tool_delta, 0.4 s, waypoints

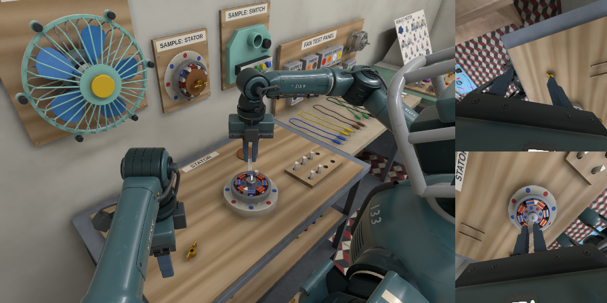R 55 479 630, 1 100 -1, 100 -1 -3, 10. L -123 484 337, 0 100 0, -21 0 98, 70. Base. Camera 642, -1 59 81, 100 1 0

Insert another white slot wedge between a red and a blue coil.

R483463528500501459490 L500500500500499500499 B499500500
